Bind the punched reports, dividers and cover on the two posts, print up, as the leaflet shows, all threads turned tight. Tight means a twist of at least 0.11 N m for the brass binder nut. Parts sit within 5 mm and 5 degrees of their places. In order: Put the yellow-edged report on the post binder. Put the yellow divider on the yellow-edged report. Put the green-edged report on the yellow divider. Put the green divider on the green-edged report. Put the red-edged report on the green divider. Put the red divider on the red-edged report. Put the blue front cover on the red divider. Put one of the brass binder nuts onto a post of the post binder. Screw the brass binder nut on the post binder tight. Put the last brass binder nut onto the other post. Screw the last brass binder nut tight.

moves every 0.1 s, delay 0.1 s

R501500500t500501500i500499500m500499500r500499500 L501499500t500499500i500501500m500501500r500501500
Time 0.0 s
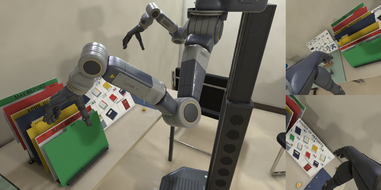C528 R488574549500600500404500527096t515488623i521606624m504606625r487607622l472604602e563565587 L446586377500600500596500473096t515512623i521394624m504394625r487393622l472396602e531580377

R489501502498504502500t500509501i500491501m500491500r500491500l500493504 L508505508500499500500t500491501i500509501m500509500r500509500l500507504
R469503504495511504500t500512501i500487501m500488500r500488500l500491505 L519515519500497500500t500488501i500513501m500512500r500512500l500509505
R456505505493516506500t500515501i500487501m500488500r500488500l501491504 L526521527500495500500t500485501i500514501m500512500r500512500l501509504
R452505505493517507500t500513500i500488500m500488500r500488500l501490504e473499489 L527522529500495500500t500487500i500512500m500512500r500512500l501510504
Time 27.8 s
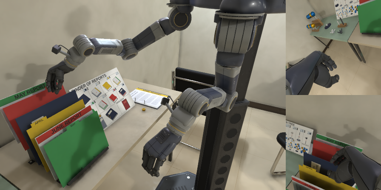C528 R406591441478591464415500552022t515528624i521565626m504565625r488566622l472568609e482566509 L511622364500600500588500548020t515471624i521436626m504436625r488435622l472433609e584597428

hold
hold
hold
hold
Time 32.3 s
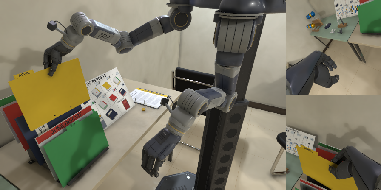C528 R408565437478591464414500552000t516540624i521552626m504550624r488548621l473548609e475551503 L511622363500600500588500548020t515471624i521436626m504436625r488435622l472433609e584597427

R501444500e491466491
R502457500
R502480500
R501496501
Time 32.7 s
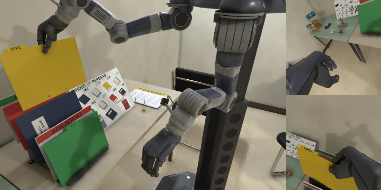C528 R408545436478591464414500552000t516540624i521552626m504550625r487548622l473548608e473541500 L511622363500600500588500548020t515471624i521436626m504436625r488435622l472433609e584597427

hold
hold
B499498498
B494490491
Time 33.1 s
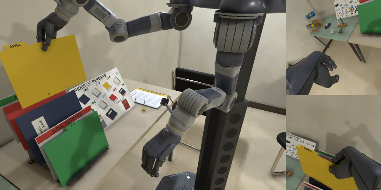C528 R408545437478591464414500552000t516540624i521552626m504550625r487548622l473548608e473541500 L511622363500600500588500548020t515471624i521436626m504436625r488435622l472433609e584597427

B488478481
B482467472
B476459464
B472452458
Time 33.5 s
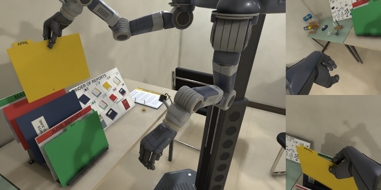C528 R410545458476591466418500557000t516540624i521552626m504550625r487548622l473548608e481541524 L508622378500600501591500542020t515471624i521436626m504436625r488435622l472433609e586596442

B469448454
B468446453
B468447453
B470450455
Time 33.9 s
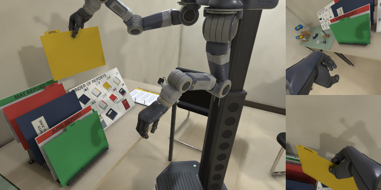C528 R419545503472591468426500567000t516540624i521552626m504550625r487548622l473548609e495541553 L507622411500600500595500531020t515471624i521436626m504436625r488435622l472433609e590597460

B473455459
B478461465
B484470473
B489481483
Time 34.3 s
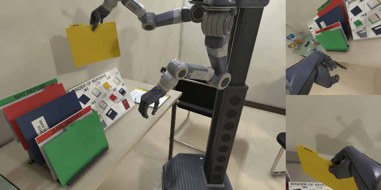C528 R434544545468590472435500576000t516540624i521552626m504550625r487548622l473548609e514541585 L509622443500600500598500519020t515471624i521436626m504436625r488435622l472433609e598597481

B495492493
hold
hold
hold
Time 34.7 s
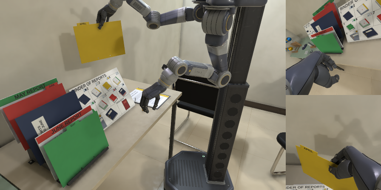C528 R438545554467591473437500578000t516540624i521552626m504550625r487548622l473548608e520541592 L510622451500600500599500516020t515471624i521436626m504436625r488435622l472433609e600597486

hold
hold
hold
hold
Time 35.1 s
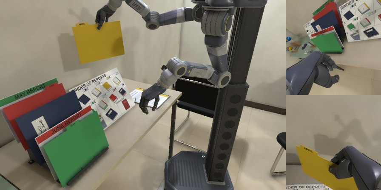C528 R438545554467591473437500578000t516540624i521552626m504550625r487548622l473548608e520541592 L510622450500600500599500516020t515471624i521436626m504436625r488435622l472433609e600597486

hold
hold
R523505506495503500500
R546510514491505501500
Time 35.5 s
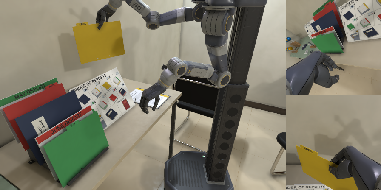C528 R438545554467591473437500578000t516540624i521552626m504550625r487548622l473548608e520541592 L510622450500600500599500516020t515471624i521436626m504436625r488435622l472433609e600597486

R555513519489506501500
R554513519488507501500e525535523
R553516517488507501500t500519492i498487494m500498499r501497499e528534520
R551518516488506500500e531536516
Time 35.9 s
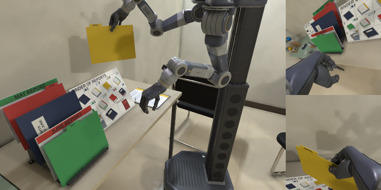C528 R461551562462584461445513583000t515540624i521552626m504550625r487548622l473548608e532559605 L510622450500600500599500516020t515471624i521436626m504436625r488435622l472433609e600597486

R550520516487506500500e535538511
R550521517487507500500e539540507
R550523518487507500500e544541502
R548526519487507500500e551543496
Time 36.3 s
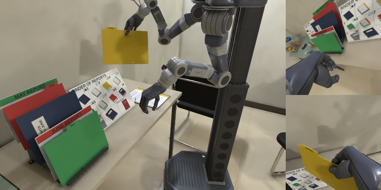C528 R481559570458576450453529584000t515540624i519552625m504551625r488548622l473548608e549577608 L510622450500600500599500516020t515471624i521436626m504436625r488435622l472433609e600597486

R546529520486508500500e558544487
R544530519486508501500e563543475
R542532519486508501500
R540535519485508500500 L500501502
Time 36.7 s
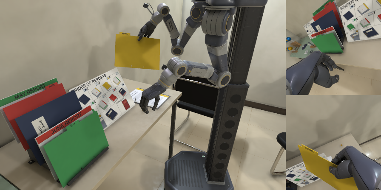C528 R500572579451564441463546581000t515540624i519552625m504551625r488548622l473548608e577596598 L510622450500600500599500516020t515471624i521436626m504436625r488435622l472433609e600597486

R537537518485508501500 L498510520499500497500
R533540518485509501500 L495519539497501494500
R530543518485509501500 L493523547497502492500
R527546518485508501500 L492523549497501492500
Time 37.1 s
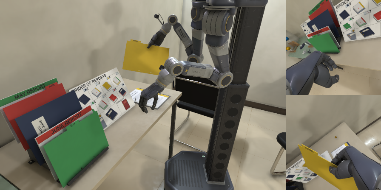C528 R513586587443550435471562573000t515540624i519552625m504551625r488548622l473548608e593602572 L509626459505600498599496515020t515471624i521436626m504436625r488435622l472433609e602596485

R523548518485508500500 L492523549497501493500
R520549518485509500500 L493523549497501493500
R517550518485509501500 L493523549497501493500
R513551517485509501500 L493523549497501493500
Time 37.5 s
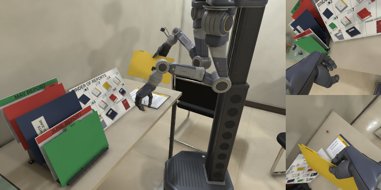C528 R523609596433532433480579558000t515540624i519552625m504551625r488548622l473548608e594599548 L504638483518598493598483514020t515471624i521436626m504436625r488435622l472433609e593601471

R508551516485508501500 L494524549498502492500
R505551515486508501500 L494524547498501492500
R502550513487508500500 L493523547497501493500
R500547512487507500500 L493522549498501493500
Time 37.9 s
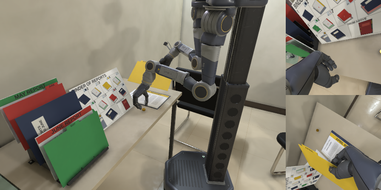C528 R526628603426518436484589543000t515540624i519552625m504551625r488548622l473548608e593599549 L501647501528595488596474512020t515471624i521436626m504436625r488435622l472433609e570601457

R498543511488507500500 L494522550498501492500
R497540510490506500500 L494522550498501492500
R496536508491505500500 L494521548498501493500
R496532506492505500500 L495520544499501493500
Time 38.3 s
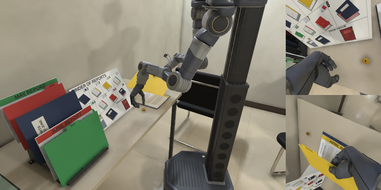C528 R524647608419507441488595528000t515540624i519552625m504551625r488548622l473548608e592601557 L497657521538591482592463512020t515471624i521436626m504436625r488435622l472433609e542593466

R497520503495504500500 L497513529500500496500
R499507501 L500505511
hold
hold
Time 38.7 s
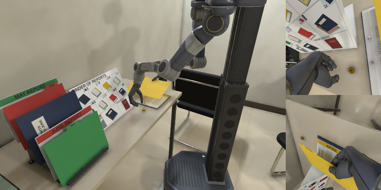C528 R522657610416502445489597520000t515540624i519552625m504551625r488548622l473548608e592602562 L495663535544588481590458513020t515471624i521436626m504436625r488435622l472433609e535586481

hold
R501499499
R499500497501500500500
R495501491503500499500
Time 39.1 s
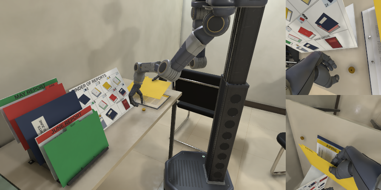C528 R522656610416503445489597521000t515540624i519552625m504551625r488548622l473548608e592602561 L495663534544588481590458512020t515471624i521436626m504436625r488435622l472433609e535586481

R492502485504500498500
R492503483504501498500e498497483
R494504487504501498500
R497505493
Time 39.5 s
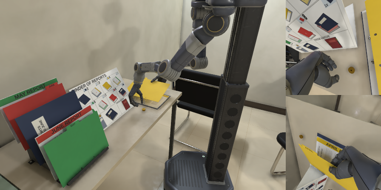C528 R519658605416508446492596526000t515540624i519552625m504551625r488548622l473548608e592601556 L495663534544588481590458512020t515471624i521436626m504436625r488435622l472433609e535586480

R499507496
R500508498
R500506499t500520491i501487494m500499499r500499499
R500503498
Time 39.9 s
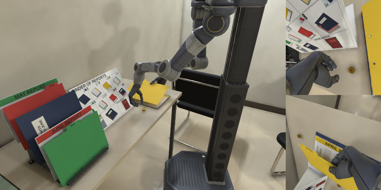C528 R518661603416509446493596528000t515540624i519552625m504551625r488548622l473548608e592601555 L495663534544588481590458512020t515471624i521436626m504436625r488435622l472433609e535586480

hold
R501499499t499520492i498490496
hold
hold
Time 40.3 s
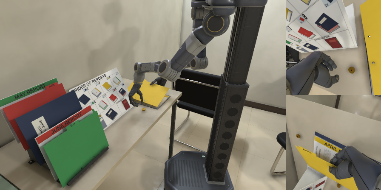C528 R518662603416509446493596528000t515540624i522551625m504551625r488549622l473548608e592601556 L495663534544588481590458512020t515471624i521436626m504436625r488435622l472433609e535586480

Rt500519492i499487495
R501498498
hold
hold
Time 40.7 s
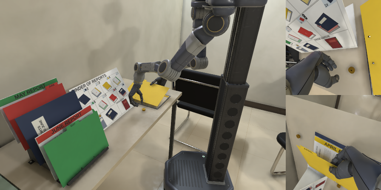C528 R518662603416509446493596528000t514540624i519552626m504552625r487549622l473548608e592601555 L495663534544588481590458512020t515471624i521436626m504436625r488435622l472433609e535586480

hold
R501500498500501500500
R502500498
R503503498500501500500
R502506499
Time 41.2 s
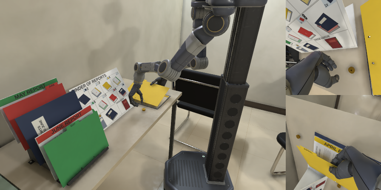C528 R519662602416510447493596528000t514540624i519552626m504552625r487549622l473548608e592601555 L495663534544588481590458512020t515471624i521436626m504436625r488435622l472433609e535586480

R501508499
R500509498
R500508498502500498500
R500505498504501495500
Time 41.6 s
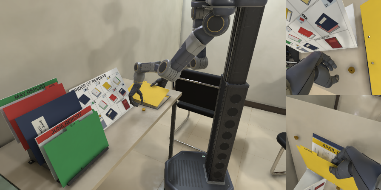C528 R519665603415509448493596528000t514540624i519552626m504552625r488549622l473548608e592601556 L495663534544588481590458512020t515471624i521436626m504436625r488435622l472433609e535586480

R500502497505501493500i501486494m500499500
R500501497506501491500
R500501498506501490500i499487494
R500500499506501491500t499514494i497491496r500498499
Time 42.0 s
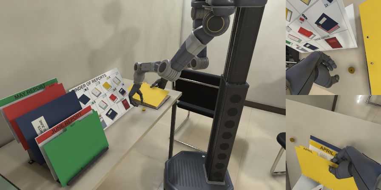C528 R519668603416522450503594535000t516540624i524552626m504551625r488549622l473548609e593600553 L495663534544588481590458512020t515471624i521436626m504436625r488435622l472433609e535586480

R500500499504501495500t499505499i499497499r500499500
Rt500499500i501500500m500501500r500501500l500501500
Rt499498500i501501500m500503500r500503500l499502500
Rt499497500i500502500m500504500r500504500l500502500
